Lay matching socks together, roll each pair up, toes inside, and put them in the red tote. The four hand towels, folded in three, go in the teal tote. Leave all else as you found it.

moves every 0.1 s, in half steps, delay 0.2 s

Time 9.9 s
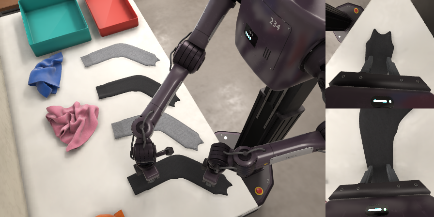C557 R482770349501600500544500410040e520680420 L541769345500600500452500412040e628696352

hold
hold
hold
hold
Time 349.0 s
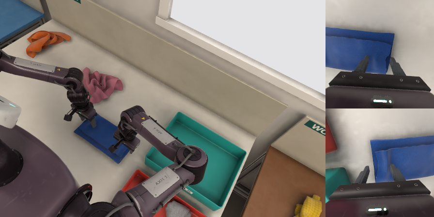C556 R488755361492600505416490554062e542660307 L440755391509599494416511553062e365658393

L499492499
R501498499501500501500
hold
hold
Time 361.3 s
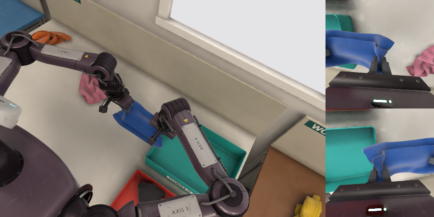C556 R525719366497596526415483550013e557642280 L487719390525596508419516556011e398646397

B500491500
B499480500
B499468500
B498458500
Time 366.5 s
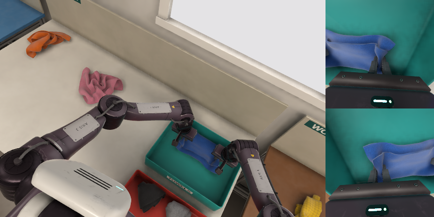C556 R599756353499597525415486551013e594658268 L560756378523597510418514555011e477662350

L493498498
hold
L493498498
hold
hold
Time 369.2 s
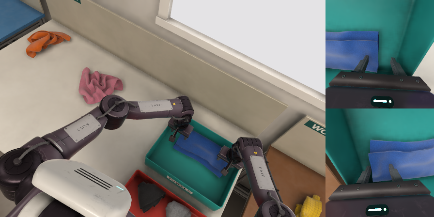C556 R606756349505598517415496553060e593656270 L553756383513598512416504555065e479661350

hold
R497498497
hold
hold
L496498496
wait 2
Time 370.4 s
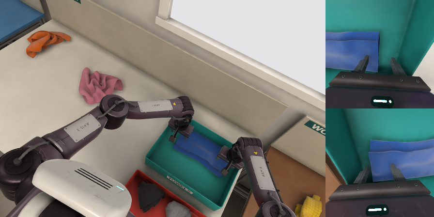C556 R606755349505598517415496553064e593656269 L553755383513598512416504555065e478661350

R492458497 L496458493500500497500
R492454494 L493454493
R490450493499500501500 L490452490499500501500
R488448487 L489448486e498470507
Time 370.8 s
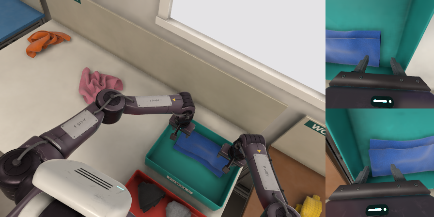C556 R605747349506598517415496553064e594653268 L553747382514598512416505555065e476657353

R486442480497500503500e507468490 L486442480496500501500
R484438477 L481438477
R484444480497500503500 L482446478497500503500
R485460484 L485460484
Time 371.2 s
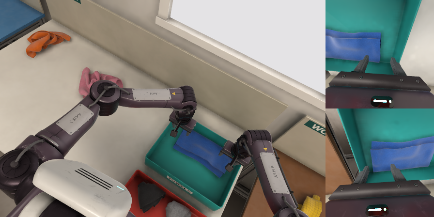C556 R603735346504599515415495553064e597647264 L551735378513599510416505554065e472651356

R492480491 L490480490
R496494496
L497498500
hold
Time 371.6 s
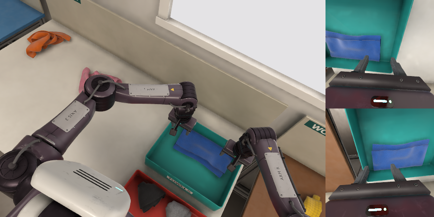C556 R601729343503599514415495553064e598643261 L549728375512599510416505554065e469647358

hold
hold
R496496498
R494496500
hold
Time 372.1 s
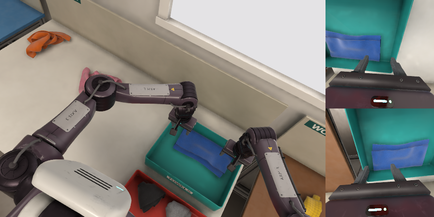C556 R601728343503599514415495553064e598643261 L549728375512599510416505554065e469647358

hold
hold
B500502500
B500506500
B500513500
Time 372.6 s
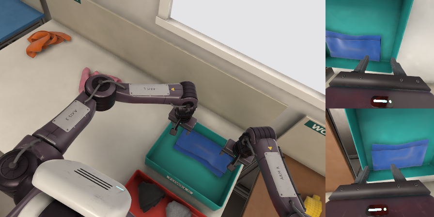C556 R601728343503599514415495553064e598643261 L549728376512599510416505554065e469647358

B500521500
L491498503499500499500 B500529500
B500535500
B501541500
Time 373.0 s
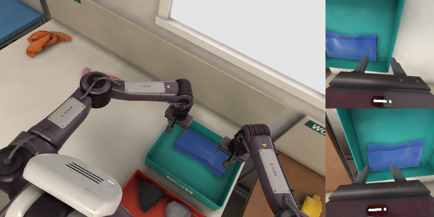C556 R595728346503599514415495553064e594643264 L544728379512599510416505554065e464647361

B501547500
L499500496 B501552500
B500556500
B500560500
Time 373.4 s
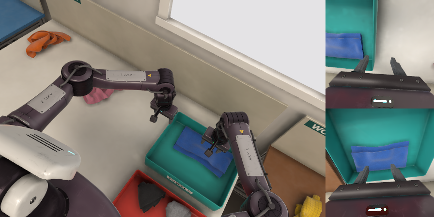C556 R579728357503599514415495553064e579643274 L528728390512599509416505554065e449647371

B500564500
B501566500
B501568499
B501569500
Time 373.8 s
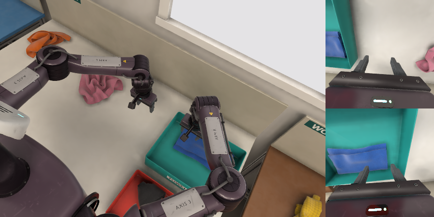C556 R556728372503599514415495553064e557643288 L505728404512599509416505554065e427647385

B500570500
B500569500
B501568500
B501567500
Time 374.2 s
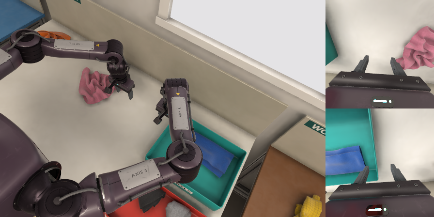C556 R530728389503599514415495553064e531643304 L479729421512599509416505554065e402647401

B501564500
B500560500
B500556500
B500552499
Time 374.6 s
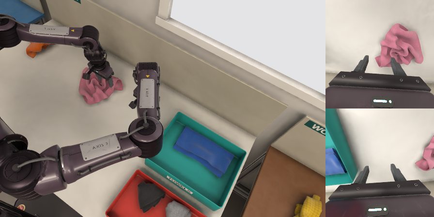C556 R506728405503599514415495553064e506643320 L454728437512599509416505554065e377647417

B501547499
B501541500
B500535500
B500528500
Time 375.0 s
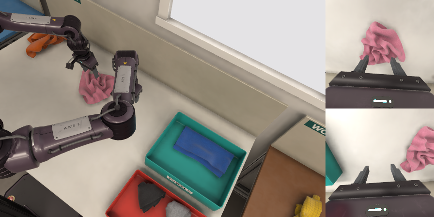C556 R487728416503599514416495553064e487643333 L436728449512599509416505555065e358647430

B500521500
B500514500
B500507500
hold
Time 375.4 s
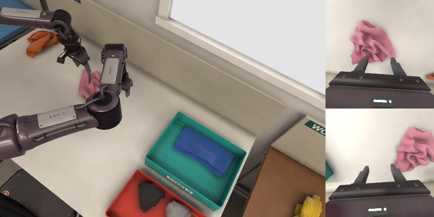C556 R477728423503599514415495553064e476643340 L426728455512599509416505555065e347647437

hold
hold
hold
hold
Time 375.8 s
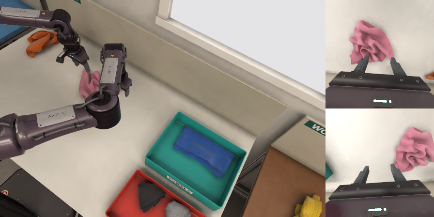C556 R477728423503599514416495553064e474643341 L426728455512599509416505555065e345647438

hold
hold
hold
hold
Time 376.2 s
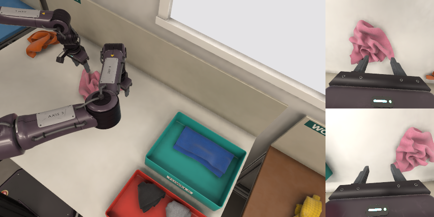C556 R477728423503599514415495553064e474643341 L426728455512599509416505555065e345647438

R496504498 L496504498
R496516498e497520508 L496518498e506520497
R497534500e497538508 L496534498e506538497
R497546500e497550508 L497544500e507550496
R497546500e497548508 L499546501e507548496
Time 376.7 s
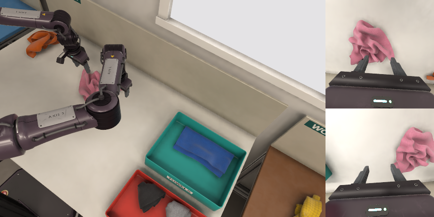C556 R477730423503599514416495553064e474645341 L426730455512599509416505555065e345648438

R497544497e497546508 L496546498e506546497
R497532497e497542506 L496534498e506542497
R496516498e498526507 L496516498e506526497
hold
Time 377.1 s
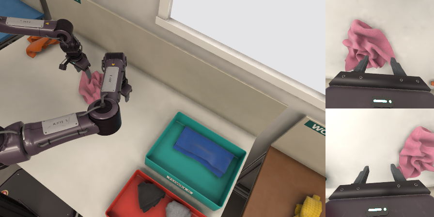C556 R477741423503599514415495553064e474655341 L426741455512599509416505555065e346659438

hold
hold
R499500499
R499500499500500500468 L499500499500500500476
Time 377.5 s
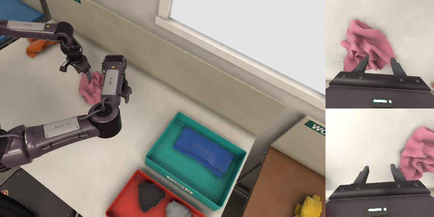C556 R477743423503599514415495553064e474658341 L426743455512599509416505555065e345662438

R497500500500496500500 L494498500501502499500
R496500501499488499500 L487494498501506499500
R496500504499478499500 L480490499503510497500
R494500508499470499500 L476488501504514496500
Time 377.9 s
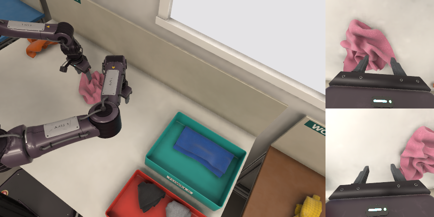C556 R477743423503599514415495552064e474658341 L426743455512599509417505555065e345662438

R495502510497466497500 L473486501506516497500
R495502510497466497500 L475486499506518497500
R495502510497466500500 L475488499506518497500
R497502508497466497500 L472488499506516497500
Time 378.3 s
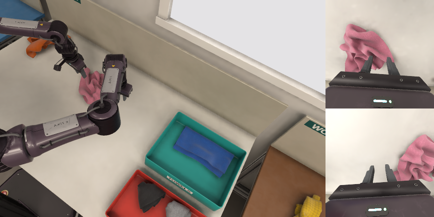C556 R477744425501599513406497533032e473658344 L421741456515598511423505563041e338661441

R494502508497466497500 L472488499504516496500
R494502508497466497500 L472490499504516496500
R494502511499466499500 L472490499506516497500
R495502510499466499500 L472490499506518497500
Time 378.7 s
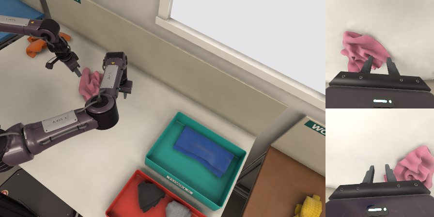C556 R476745427499599511400498508032e471657348 L416739455519597513432504573041e330659444

R495504510496464498500 L473492498504518496500
R495504510497466497500 L473494498504516496500
R495504510497466497500e481494532 L473494498506516497500
R495502510499466499500e475494532 L472494496506518497500
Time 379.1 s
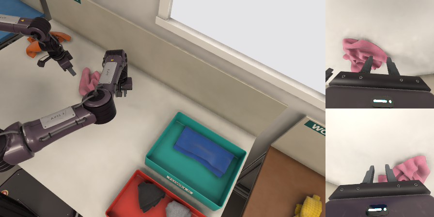C556 R475746430498600508402499481032e468656353 L410737455524596514442502582041e321659446

R497502511499466499500 L472494496503518494500e459498503
R497504511497466497500 L472496496503518492500e453498503
R494504511497464497500 L472494496503518492500
R494504511499466499500 L472496496502518493500
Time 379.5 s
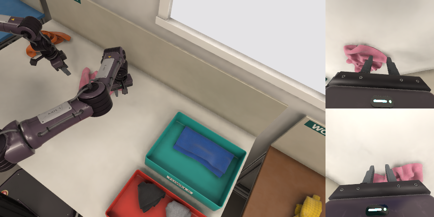C556 R475747432497600506410500456032e464655358 L404736455528595514453500588041e312658447

R495502513499466499500 L473496495502518493500
R497504511500466497500 L473496495502518493500
R497504511500466497500 L473496495500518492500
R495504510497466497500 L472496493502518490500
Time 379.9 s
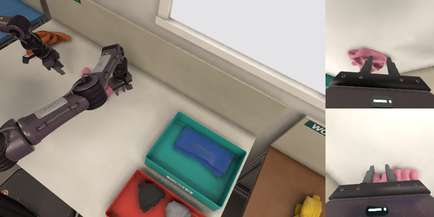C556 R474748436497600503426500433032e459655364 L399735455536593512466501594041e300658446

R494504511497466497500 L472496493503518492500
R495504513499466499500 L472496493502518493500
R495506513499466499500 L471496492502518493500
R495506513499464499500 L471496492503518492500
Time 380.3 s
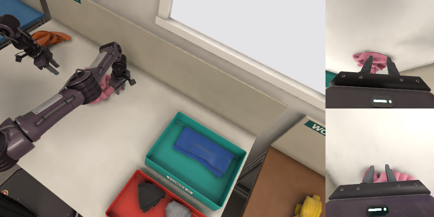C556 R473749439498600501446500416032e453656369 L393734454543590508480501598041e289660444

R495504510500470497500 L475498494502514493500
R497502506500478497500 L482498495500510494500
R499500501499486499500 L490498493500508497500
L496498496
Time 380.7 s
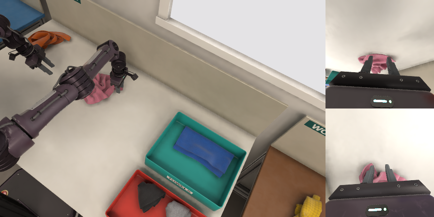C556 R473751443500600500469500405032e447658374 L386734453549587504492500600041e279660440

hold
R500500492
hold
hold
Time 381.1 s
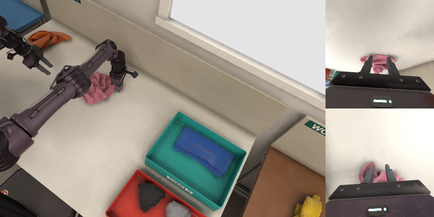C556 R473751444500600499475499403032e444659376 L385734452550587502496500600041e277660439

hold
R499498490 L504500499
hold
R500500492
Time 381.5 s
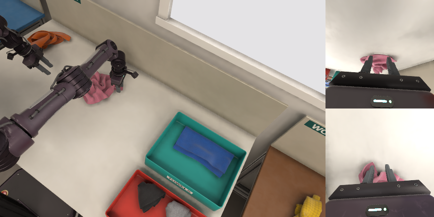C556 R473751444500600499475499403032e444659376 L385734452550587502496500600041e277660439

hold
R499498493
hold
B505500500
B514500500
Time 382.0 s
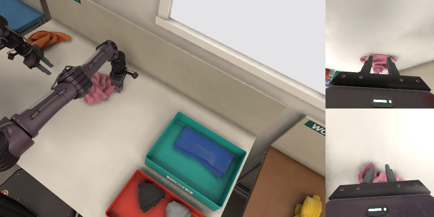C556 R473751443500600499475499403032e445659375 L385734453550587502496500600041e278660439

B522500500
B523500500
B517500500
hold
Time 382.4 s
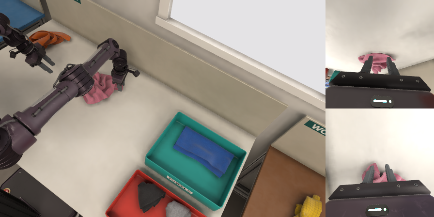C556 R475751447500600500475500403032e447659380 L388734456550587502496500600041e281660444

hold
hold
hold
hold
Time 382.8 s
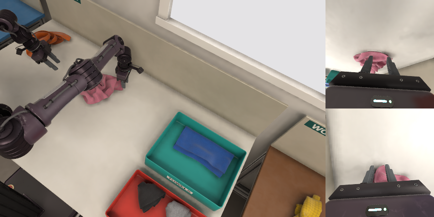C556 R478751452500600500475500403032e451658383 L390734460550587502496500600041e283660447

hold
hold
hold
hold
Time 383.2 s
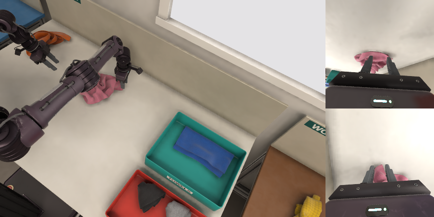C556 R478751451500600499475499403032e450659383 L391734461550587502496500600041e283661447

hold
R497506497500500500512
R496516501
R491524503
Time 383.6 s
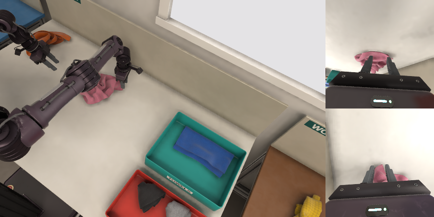C556 R478751451500600499475500403032e450658383 L390734460550587502496500600041e283660447

R489526502503500500500
R487524501
R492520500
R492516497
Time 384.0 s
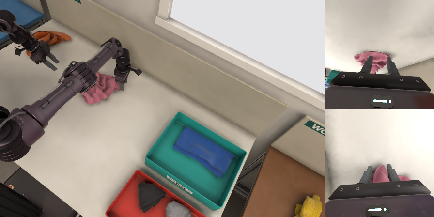C556 R476757453500600500475500403044e446664385 L390734461550587502496500600041e283660447

R490512495
R492508494
R493504493
hold
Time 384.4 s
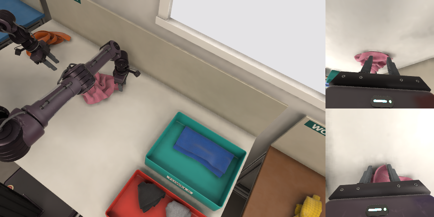C556 R474760454500600500475500403044e444667386 L390734461550587502496500600041e283660447

hold
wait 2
R499500493
R499502493
R499502493
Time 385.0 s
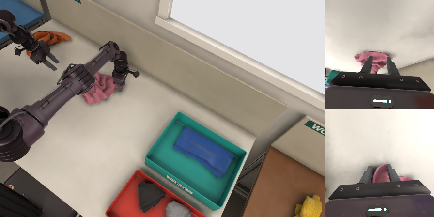C556 R474761454500600500475500403044e444667386 L390734460550587502496500600041e283660447

R499502493
R499504493
hold
hold
